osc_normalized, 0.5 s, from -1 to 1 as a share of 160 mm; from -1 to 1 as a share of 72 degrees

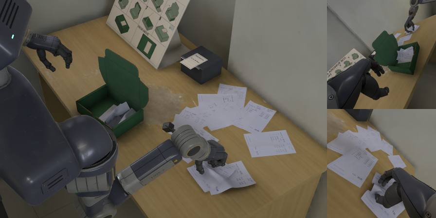R 497 -219 14, 0 0 -100, 100 -7 0, 31, tips 15 25 124, 24 72 125, 6 70 125, -10 41 64, -21 40 58. L 420 386 137, 22 -23 -95, -67 67 -31, 40, tips 15 -19 125, 24 -74 125, 6 -74 125, -10 -40 66, -22 -39 60. Base. Camera -251 -726 1060, 55 50 -67, 68 -73 0

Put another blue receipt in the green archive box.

[-0.073, -0.132, 0.004, -0.021, 0.025, 0.001, 0.25, 0.001, -0.008, 0.000, 0.000, 0.000, 0.000, 0.000, 0.012, -0.003, 0.000, 0.000, 0.011, -0.002, 0.000, 0.006, 0.051, -0.189, -0.033, 0.061, 0.023, -0.143, -1.00, -0.001, 0.179, -0.011, 0.000, -0.167, 0.001, 0.000, -0.186, -0.004, 0.000, 0.000, 0.000, 0.000, 0.000, 0.000, 0.000, 0.001, 0.001]
